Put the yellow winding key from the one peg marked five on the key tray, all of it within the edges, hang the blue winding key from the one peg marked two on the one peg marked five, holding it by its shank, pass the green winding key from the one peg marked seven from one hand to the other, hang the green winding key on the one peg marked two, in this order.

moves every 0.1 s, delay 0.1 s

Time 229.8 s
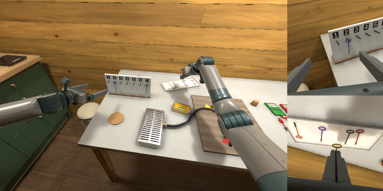C541 R574624440484574565402498478001e591597315 L434611390535538586593500462128e347571276

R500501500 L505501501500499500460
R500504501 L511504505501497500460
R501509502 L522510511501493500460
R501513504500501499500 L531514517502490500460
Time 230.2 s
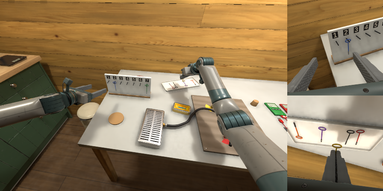C541 R574626441484574565402498478001e591597315 L437612391532537587594500465086e350575280

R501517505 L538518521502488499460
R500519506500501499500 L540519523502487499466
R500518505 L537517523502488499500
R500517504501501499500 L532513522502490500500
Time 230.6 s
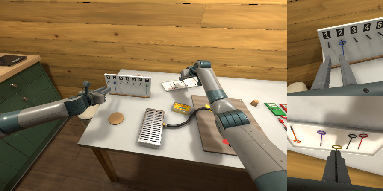C541 R574632443485575565402499479001e588597315 L449619399520535591598500479022e363590294

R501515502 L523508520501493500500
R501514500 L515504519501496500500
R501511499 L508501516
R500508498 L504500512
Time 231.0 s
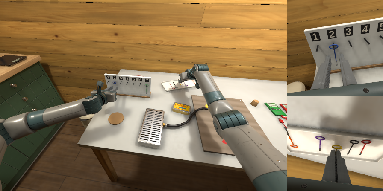C541 R574638444486574566402500480001e587598315 L455622406514534593599500485022e372597302

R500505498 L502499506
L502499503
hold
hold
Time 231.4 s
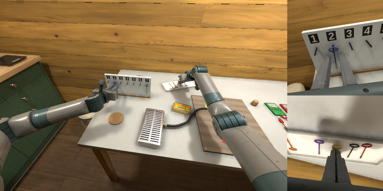C541 R574639444486574566402500480001e587599315 L456622409514534593599500485022e373597303

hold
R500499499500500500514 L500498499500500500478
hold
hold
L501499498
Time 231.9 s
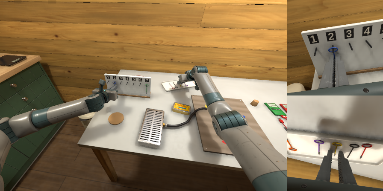C541 R574639444487574566402500480015e586599315 L456622409514534593599500485002e373597303

hold
hold
hold
R501493498 L501498499
R501487497 L501497498
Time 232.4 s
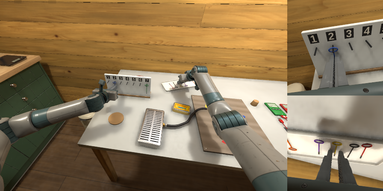C541 R574639444487574566402500480015e586599315 L456622408514534593599500485001e373597303

R502476495 L500497492
R501467492500499499507 L499497486
R498463487500496495500 L499498480
R494464482500491489500e512494499 L502498478
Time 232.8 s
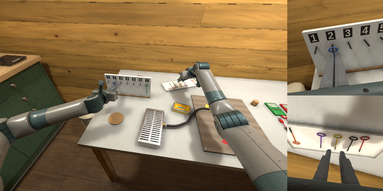C541 R574629442487574566402502478022e589598315 L456621405514534593599500485001e372597301

R489472476500484481500 L515499479
R484478471500478475500 L529499482
R480483466500473470500 L543500486
R477486464500471467500 L551499488
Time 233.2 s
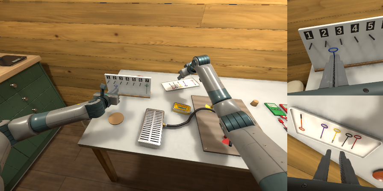C541 R569621433493577564414527458022e594599313 L463622399514534593599500485001e376600303

R477487462500470465500 L554499490
R476487462500469464500 L553498492
R477487463500469464500 L544498495
R476487464500469464500 L534498498
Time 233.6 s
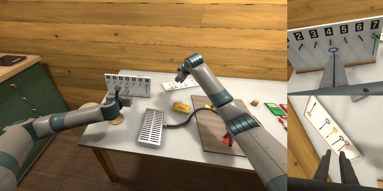C541 R562617422502577564446554436022e598599311 L479622396514534593599500485001e387606309

R477488464501470465500 L520499501
R477488465502470465500 L511498502
R479490466504471466500
R479492467505471466500
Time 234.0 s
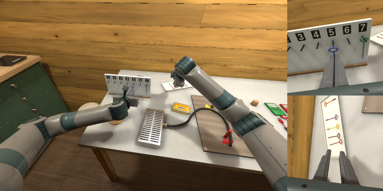C541 R553613409511572569504569427022e605595310 L486621397514534593599500485001e395608314

R480494468506472467500
R480496469507472467500
R481497469508472468500
R481497469508472468500
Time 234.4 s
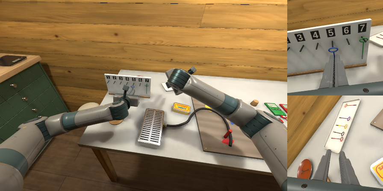C541 R546611399513560579553563443022e611592309 L486621397514534593599500485001e395608314

R481497469508472468500
R480497469508472468500 L500499499
R479497469509472469500
R478498468509473469500
